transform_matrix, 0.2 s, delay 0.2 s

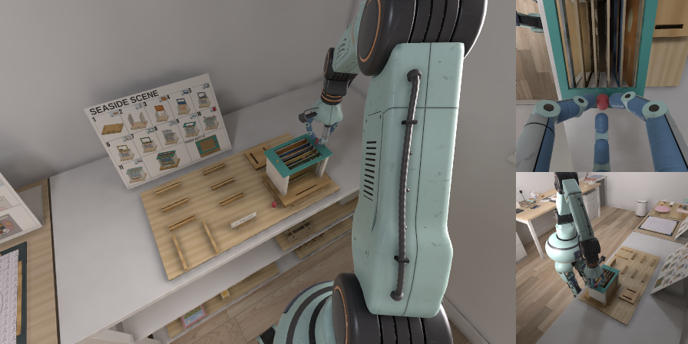R 441 -293 181, -1 3 -100, 85 -52 -3, 21, tips 0 -18 146, 16 10 146, -17 9 146. Base. Head -30 52. Camera 34 173 756, 53 -30 -79, -50 -87 0
matrix: 0.523 0.852 -0.012 0.441 0.852 -0.523 0.031 -0.293 0.020 -0.026 -0.999 0.181; gripper: 0.021; thumb: 0.000 -0.018 0.146; index: 0.016 0.010 0.146; middle: -0.017 0.009 0.146
base: 0.000 0.000 0.000
head: -0.519 0.914

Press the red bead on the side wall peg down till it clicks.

matrix: 0.524 0.852 -0.002 0.441 0.852 -0.524 0.002 -0.293 0.001 -0.003 -1.000 0.191; gripper: 0.024; thumb: 0.000 -0.020 0.146; index: 0.017 0.010 0.146
head: -0.518 0.914
